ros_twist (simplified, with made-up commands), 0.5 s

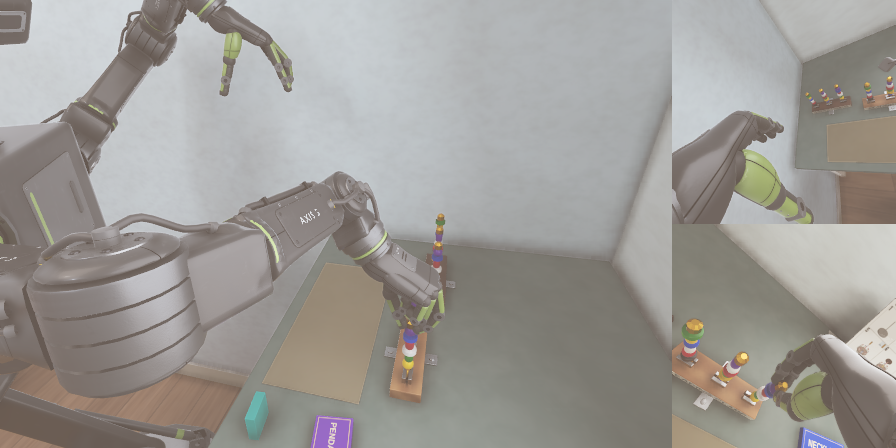R 594 -221 139, 0 0 -100, 89 -46 0, 5, tips 12 37 124, 24 55 125, 6 59 125, -10 43 56, -22 41 51. L 425 141 438, 0 0 -100, -100 0 0, 96, tips 15 12 123, 21 -106 124, 4 -106 125, -13 -107 122, -28 -104 102. Base. Camera 393 -632 544, 19 86 -47, 97 -24 -4

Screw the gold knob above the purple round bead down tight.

right_twist: {linear: {x: 0.001, y: -0.001, z: 0.002}, angular: {x: 0.01, y: 0.01, z: 0.26}}
right_gripper: {position: 0.011}
right_thumb: {thumb_x: -0.022, thumb_y: -0.053, thumb_z: 0.019}
right_index: {index_x: 0.005, index_y: 0.025, index_z: 0.007}
right_middle: {middle_x: 0.000, middle_y: 0.034, middle_z: 0.012}
right_ring: {ring_x: 0.000, ring_y: 0.000, ring_z: 0.000}
right_little: {little_x: 0.000, little_y: 0.000, little_z: 0.000}
left_twist: {linear: {x: 0.000, y: 0.001, z: 0.000}, angular: {x: 0.00, y: 0.00, z: 0.00}}
left_gripper: {position: 0.096}
left_thumb: {thumb_x: 0.000, thumb_y: 0.000, thumb_z: 0.000}
left_index: {index_x: 0.000, index_y: 0.000, index_z: 0.000}
left_middle: {middle_x: 0.000, middle_y: 0.000, middle_z: 0.000}
left_ring: {ring_x: 0.000, ring_y: 0.000, ring_z: 0.000}
left_little: {little_x: 0.000, little_y: 0.000, little_z: 0.000}
cmd_vel: {linear: {x: 0.000, y: 0.000}, angular: {z: 0.000}}
